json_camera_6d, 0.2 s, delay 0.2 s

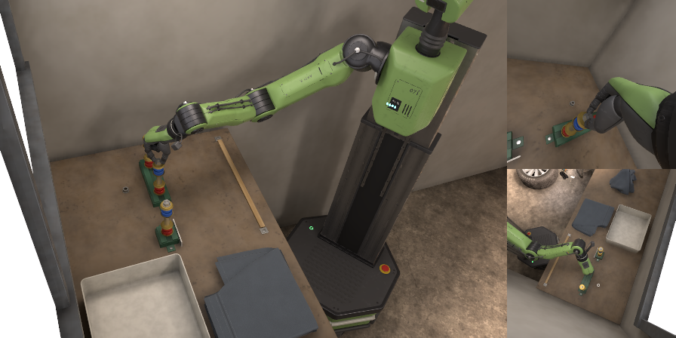R -285 -30 1530, -9 68 72, -91 -35 21, 4, tips 13 33 125, 18 60 126, 7 46 69, -10 42 62. Base. Camera 2109, 11 -68 -73
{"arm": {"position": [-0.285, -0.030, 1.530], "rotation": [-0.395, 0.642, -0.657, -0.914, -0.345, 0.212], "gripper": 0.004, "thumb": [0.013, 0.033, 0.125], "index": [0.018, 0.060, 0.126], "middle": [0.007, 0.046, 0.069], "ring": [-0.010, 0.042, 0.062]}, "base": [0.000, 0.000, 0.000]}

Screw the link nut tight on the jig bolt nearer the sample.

{"arm": {"position": [-0.284, -0.030, 1.530], "rotation": [-0.395, 0.643, -0.656, -0.914, -0.345, 0.213], "gripper": 0.010, "thumb": [0.017, 0.028, 0.125], "index": [0.015, 0.065, 0.126], "middle": [0.007, 0.045, 0.069], "ring": [-0.010, 0.042, 0.061]}, "base": [0.000, 0.000, 0.000]}
